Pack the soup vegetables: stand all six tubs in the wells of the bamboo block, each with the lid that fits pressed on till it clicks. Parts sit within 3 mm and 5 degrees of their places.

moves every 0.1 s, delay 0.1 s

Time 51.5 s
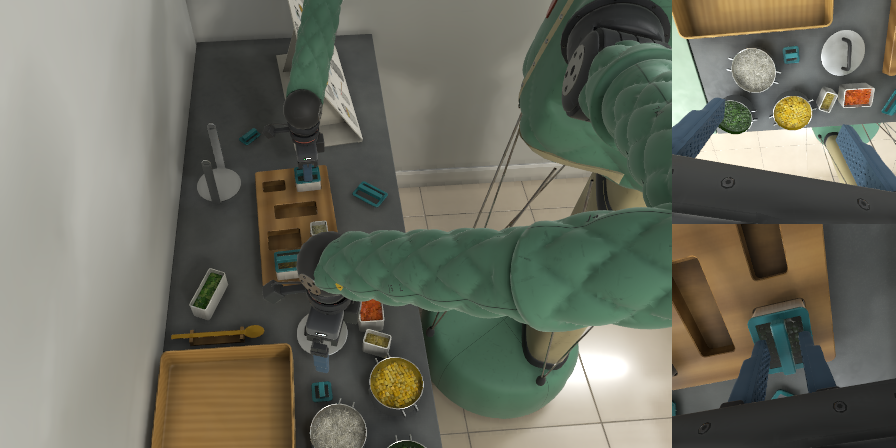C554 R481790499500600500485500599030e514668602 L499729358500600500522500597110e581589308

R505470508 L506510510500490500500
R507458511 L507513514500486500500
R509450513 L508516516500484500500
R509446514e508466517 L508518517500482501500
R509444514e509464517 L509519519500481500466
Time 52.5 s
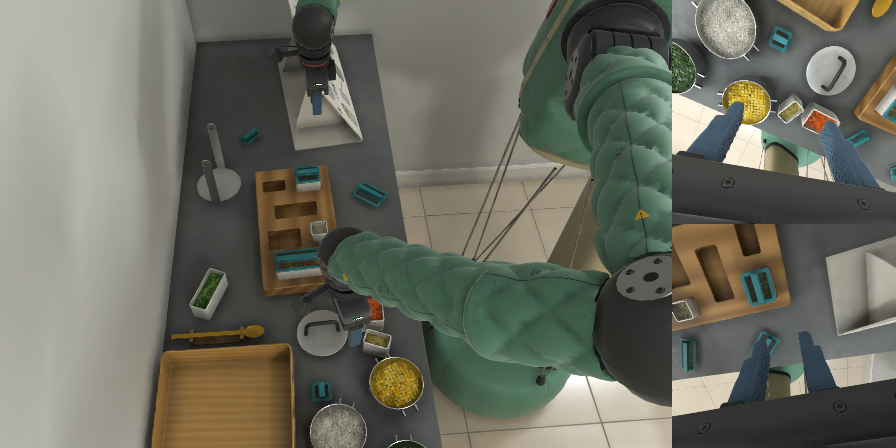C554 R488742512500600500485500599030e524638621 L506747374501600500464500593076e571608303

R510446515e517472516 L509519519500481501500
R510447514e517475515 L509518518500481500500
R509449514e517475513 L509519518500481500500
R508457512e514479509 L508519518500482500500
R506470509e509487506 L508519518500481500500
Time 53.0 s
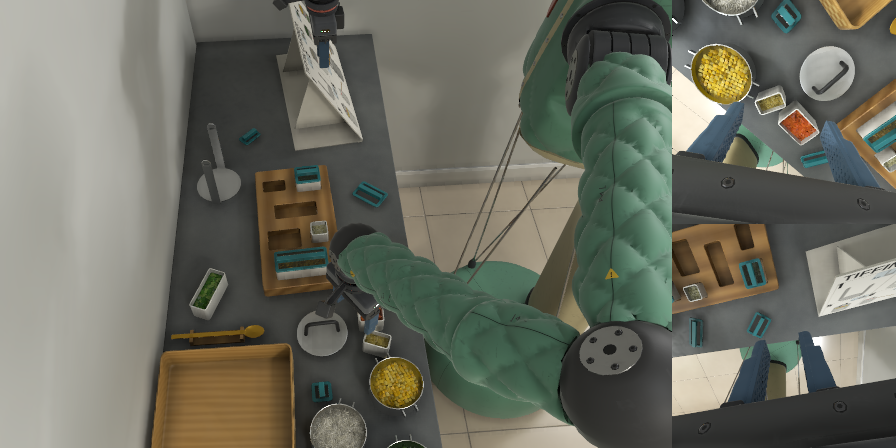C554 R493715519500600500485500599030e535621631 L510758383500600500434500575076e569628298

R504487506 L509519518500481500500
R502500503 L509519518499481500500
L509519519500481500500
L508518518500482501500
L509519519500481501500
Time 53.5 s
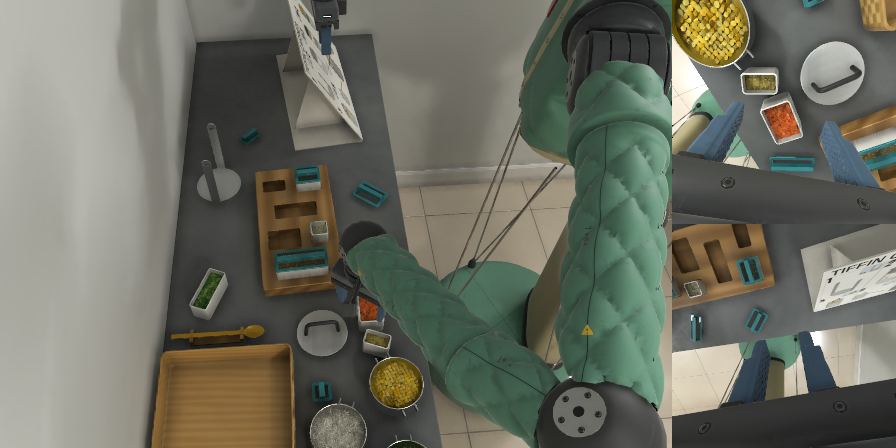C554 R494710521500600500485500599030e539618633 L514769393501600501412500548076e570653296

L510519519500481500500
L509519518500481500500
L509520518499482500500
L508520518499482500500
L507518516500483500500
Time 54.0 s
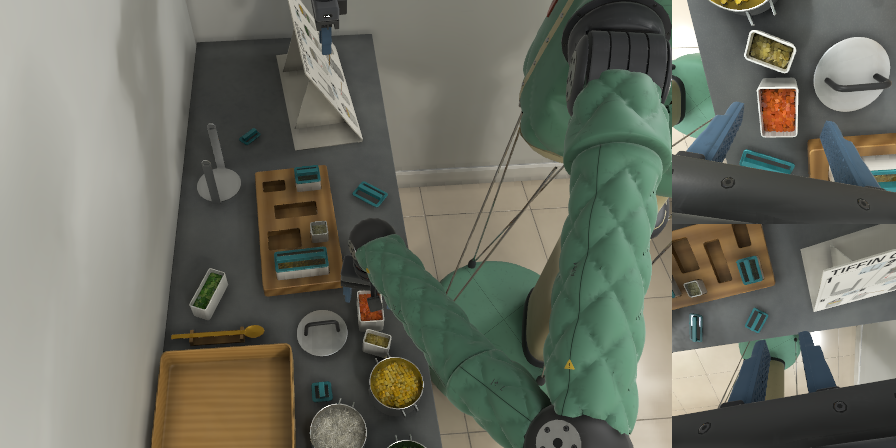C554 R494710521500600500485500599030e539618633 L518780402501600500401501515076e573677298

L507516514500485500500
L506514511500489501500
L503513507500493501500
L502510503
L502505501500499500500
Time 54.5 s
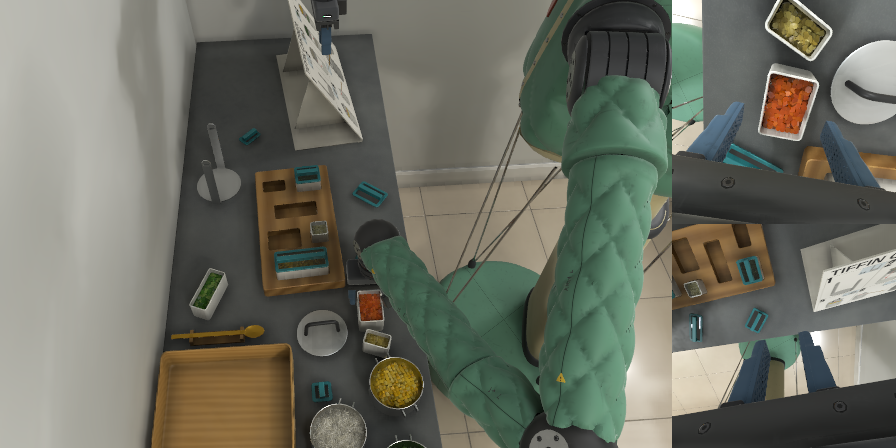C554 R494710521500600500485500599030e539618633 L520789408500600500400500494076e576694301

hold
hold
L501498501
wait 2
L502497501
R502499501
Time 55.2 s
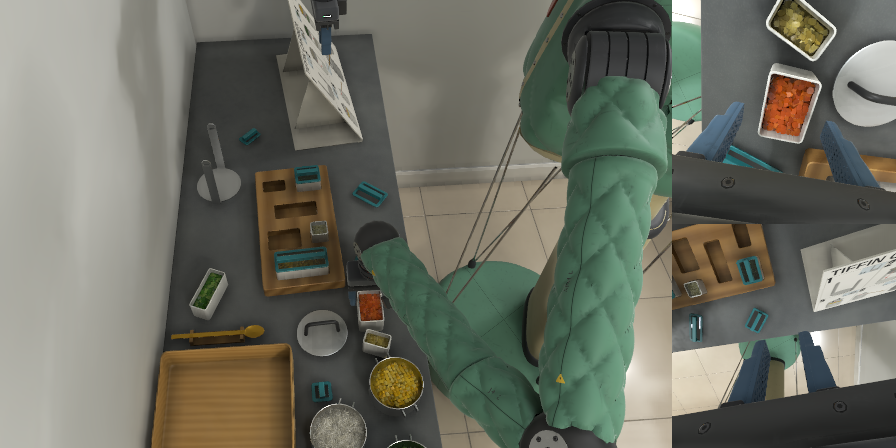C554 R494710521500600500485500599030e539618633 L520789408500600500400500493076e576695302

hold
hold
L500505501
L498513500
L498519500
L500521500
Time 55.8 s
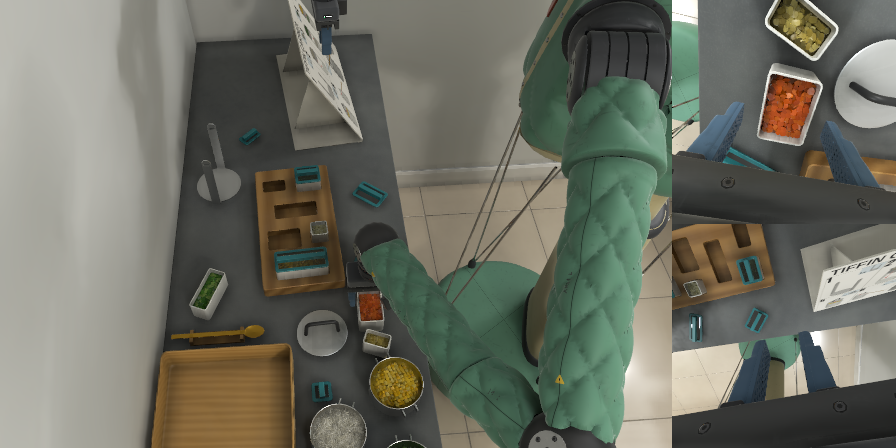C554 R494710521500600500485500599030e539618633 L520792408500600500400500493076e577697303

L501517501
R502498501 L501511501
L501505501
hold
hold
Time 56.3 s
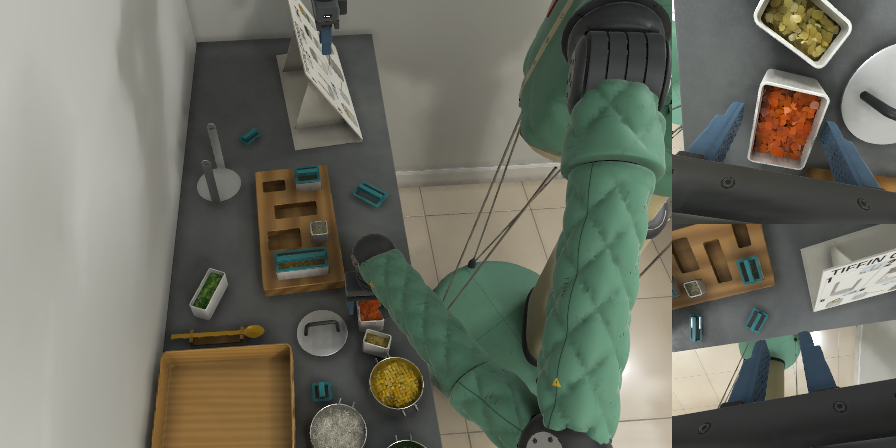C554 R494710521500600500485500599030e539618633 L519800408500600500400501493076e578703305

L501498500500500500472
hold
hold
hold
hold
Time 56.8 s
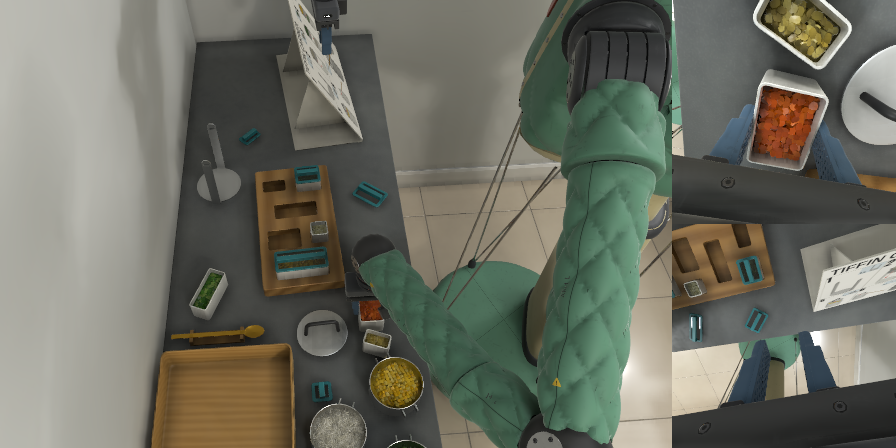C554 R494710521500600500485500599030e539618633 L519800408501600500400501493054e578703304

hold
L501497501500500500493
L501488501
L500476501
L498462502499502501500
L496453506499505500500
L490457512500510500500
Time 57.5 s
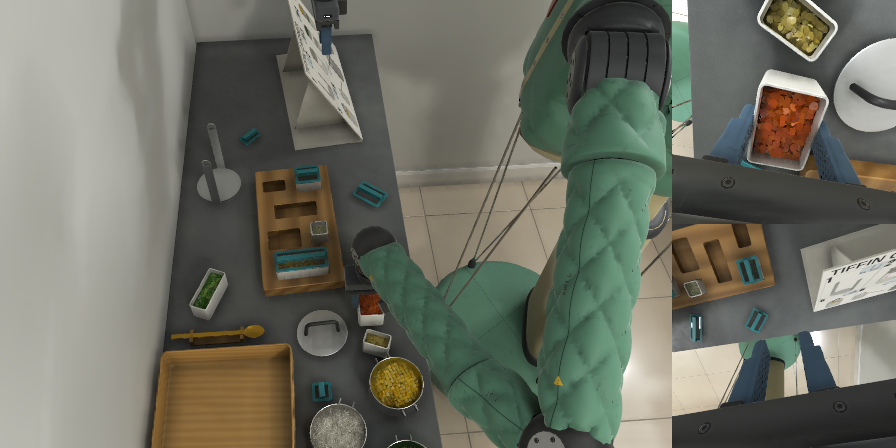C554 R494710521500600500485500599030e539618633 L519791408500600500400500494054e577698303

L483466518500515500500
L480479520500518500500
L479487521500519500500
L479492521500519500500
L479495522500519500500
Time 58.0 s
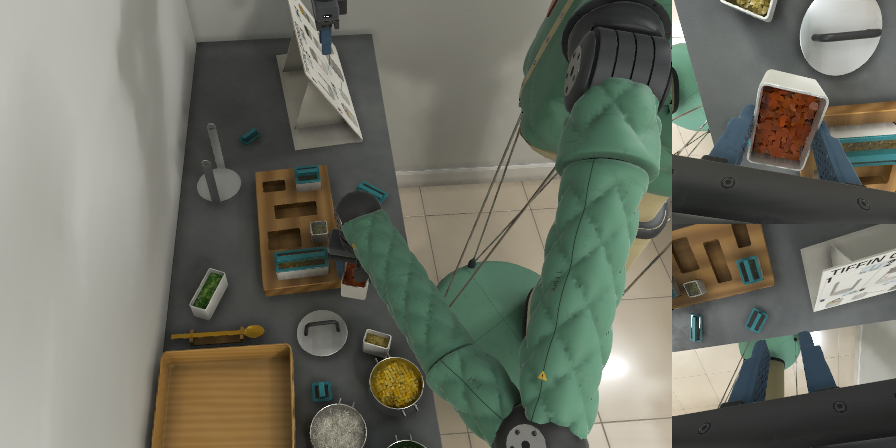C554 R494710521500600500485500599030e539618633 L510776417500600500402500521054e569703307

L480496521500518501500
L479496521500518501500
L479495522500519500500
L479496522500519500500
L479496522500519500500
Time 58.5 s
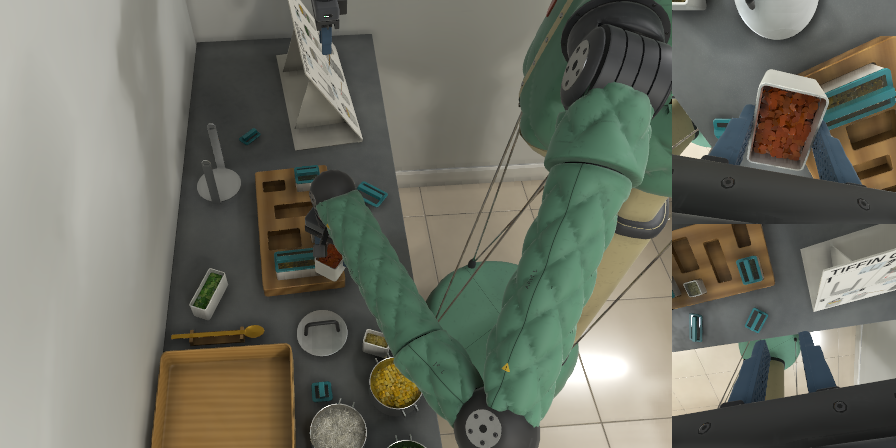C554 R494710521500600500485500599030e539618633 L498775428500600500415500553054e559716318

L480496521500518501500
L479496521500518501500
L480497520500518500500
L480498521500519500500e474509523
L480499521500519500500e474507523
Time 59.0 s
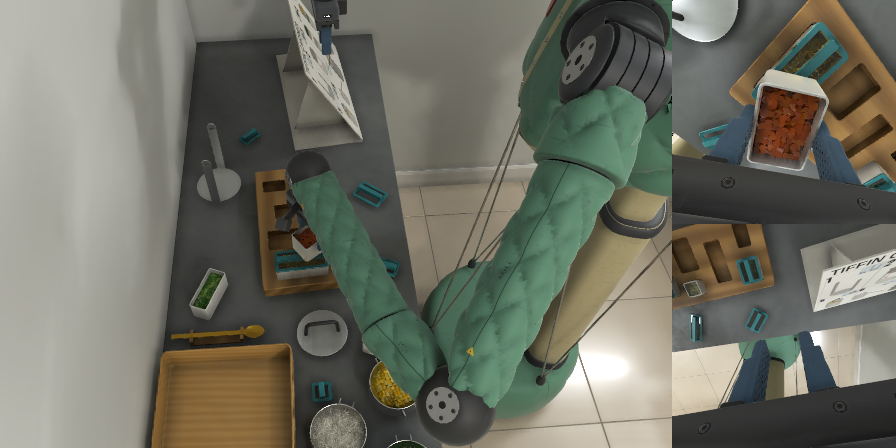C554 R494710521500600500485500599030e539618633 L486774439500600500439500579054e547723329

L479501521500518501500
L480504521501518501500
L480509521500518500500
L480513520500517500500
L484521517500515501500
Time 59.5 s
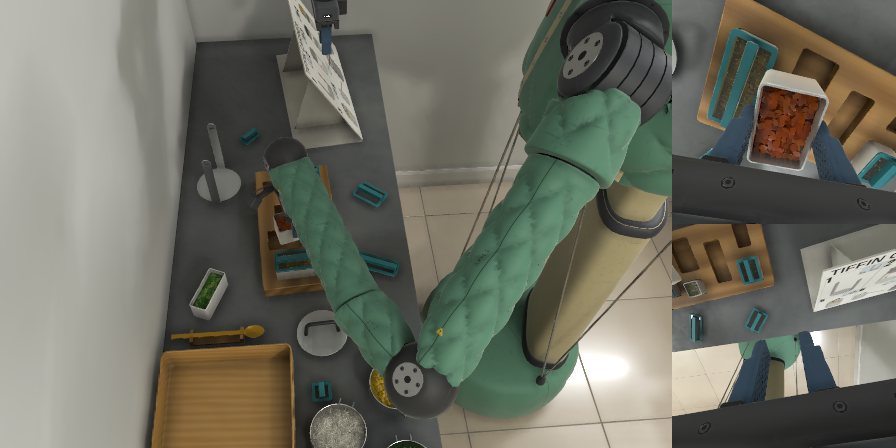C554 R494710521500600500485500599030e539617633 L474777450501600500469500595054e536727340

L489527512500511501500
L496525507500506500500
L499518503
L501508501
hold
